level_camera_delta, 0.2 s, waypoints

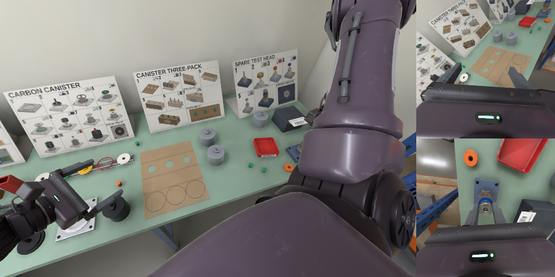R 435 537 458, -1 100 0, -50 -1 87, 30. L -286 415 209, 42 45 79, 74 34 -58, 110. Base. Camera 652, 0 76 65, 100 0 0

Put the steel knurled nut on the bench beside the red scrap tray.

R500496500500496499470 L500500500500500500500 B501500500
